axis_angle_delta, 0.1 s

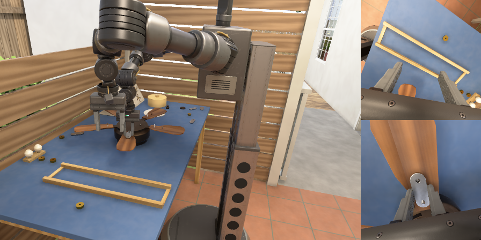R 462 10 878, 0 0 -100, 99 16 0, 26. L 424 350 1066, 0 0 -100, 99 15 0, 70. Base. Camera 129 1105 1436, 6 -92 -39, -99 -9 6

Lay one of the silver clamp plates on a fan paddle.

right position: 0.0 0.0 -0.2; rotation: -0.68 -0.71 -0.19 0.1; gripper: 4.0
left position: 0.0 0.0 0.0
base: 0.0 0.0 0.0
